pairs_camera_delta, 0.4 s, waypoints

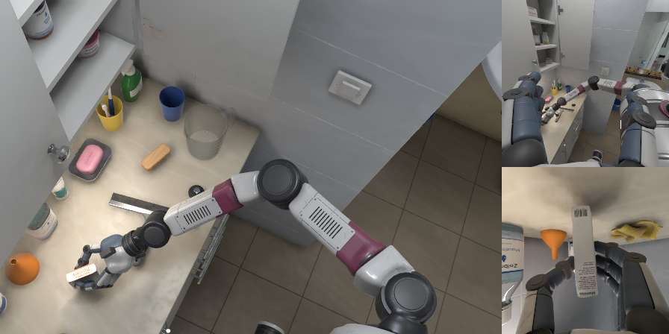R -410 265 1281, -82 51 24, 44 85 -30, 22, tips 0 -20 144, 23 19 146, 0 19 147, -23 19 146. L -38 397 673, 8 -88 47, 99 13 8, 126, tips 0 76 145, 23 -74 147, 0 -74 147, -23 -74 147. Camera 1423, 13 -39 -91

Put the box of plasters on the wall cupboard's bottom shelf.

R: position x=+25 y=-62 z=-66 rotation rx=-1.3 ry=+3.5 rz=+8.7 grip=-15 thumb thumb_x=+0 thumb_y=+7 thumb_z=-3 index index_x=+0 index_y=-5 index_z=-1 middle middle_x=+0 middle_y=-4 middle_z=-1 ring ring_x=+0 ring_y=-4 ring_z=-1 | L: position x=+0 y=+0 z=+0 rotation rx=+0.0 ry=-0.1 rz=+0.0
